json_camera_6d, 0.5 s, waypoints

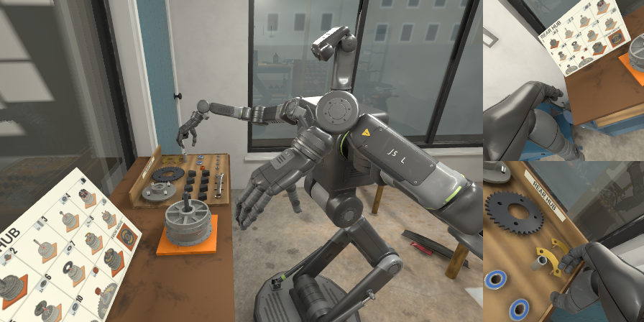R -288 -87 1420, 0 90 43, -92 17 -35, 40, tips 15 19 124, 24 74 126, 6 74 125, -10 40 66, -21 39 60. L 56 101 521, 0 90 43, 97 -10 21, 96, tips 15 12 123, 21 -106 124, 4 -106 125, -13 -107 122, -28 -104 102. Base. Camera 617, 0 -90 -43
{"right": {"position": [-0.288, -0.087, 1.420], "rotation": [0.388, 0.396, -0.833, -0.922, 0.168, -0.350], "gripper": 0.040, "thumb": [0.015, 0.019, 0.124], "index": [0.024, 0.074, 0.126], "middle": [0.006, 0.074, 0.125], "ring": [-0.010, 0.040, 0.066], "little": [-0.021, 0.039, 0.060]}, "left": {"position": [0.056, 0.101, 0.521], "rotation": [-0.234, -0.419, 0.877, 0.972, -0.103, 0.210], "gripper": 0.096, "thumb": [0.015, 0.012, 0.123], "index": [0.021, -0.106, 0.124], "middle": [0.004, -0.106, 0.125], "ring": [-0.013, -0.107, 0.122], "little": [-0.028, -0.104, 0.102]}, "base": [0.000, 0.000, 0.000]}

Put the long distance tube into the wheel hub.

{"right": {"position": [-0.299, -0.076, 1.369], "rotation": [0.387, 0.396, -0.833, -0.922, 0.167, -0.349], "gripper": 0.040, "thumb": [0.015, 0.019, 0.124], "index": [0.024, 0.074, 0.126], "middle": [0.006, 0.074, 0.125], "ring": [-0.010, 0.040, 0.066], "little": [-0.021, 0.039, 0.060]}, "left": {"position": [0.055, 0.102, 0.521], "rotation": [-0.234, -0.420, 0.877, 0.972, -0.104, 0.209], "gripper": 0.096, "thumb": [0.015, 0.012, 0.123], "index": [0.021, -0.106, 0.124], "middle": [0.004, -0.106, 0.125], "ring": [-0.013, -0.107, 0.122], "little": [-0.028, -0.104, 0.102]}, "base": [0.000, 0.000, 0.000]}
